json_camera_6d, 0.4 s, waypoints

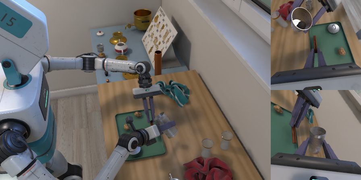R 144 162 1270, 67 -15 73, 64 -39 -67, 57. L 77 146 1381, 16 98 13, -98 17 -12, 13. Base. Camera 1053, -4 -77 -64
{"right": {"position": [0.144, 0.162, 1.270], "rotation": [-0.388, -0.907, 0.163, 0.635, -0.391, -0.666], "gripper": 0.057}, "left": {"position": [0.077, 0.146, 1.381], "rotation": [0.143, 0.108, -0.984, -0.977, 0.173, -0.123], "gripper": 0.013}, "base": [0.000, 0.000, 0.000]}

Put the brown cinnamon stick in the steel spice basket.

{"right": {"position": [0.144, 0.162, 1.270], "rotation": [-0.388, -0.907, 0.163, 0.635, -0.391, -0.666], "gripper": 0.049}, "left": {"position": [0.035, 0.058, 1.322], "rotation": [0.414, 0.359, -0.836, -0.866, 0.438, -0.241], "gripper": 0.009}, "base": [0.000, 0.000, 0.000]}
